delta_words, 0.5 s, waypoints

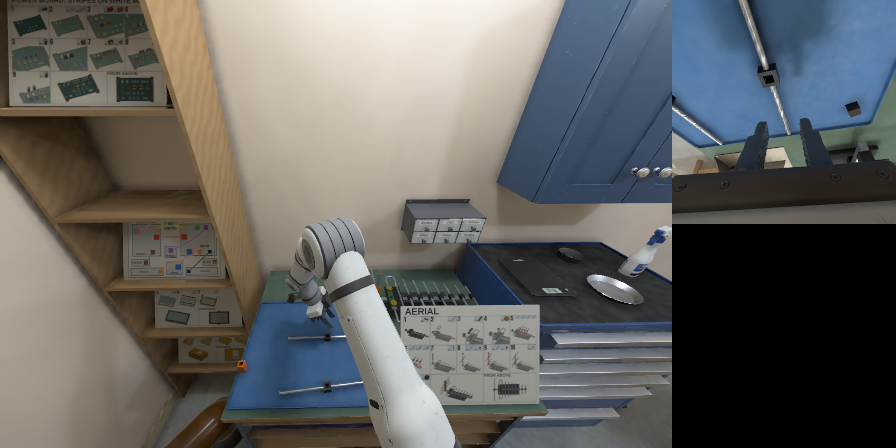R -18 724 530, 47 88 -5, 10 0 99, 34. Base. Camera 1619, 0 51 86, 100 0 0

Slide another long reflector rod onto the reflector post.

R left 18 down 39 near 15 ccw 7 B500500500
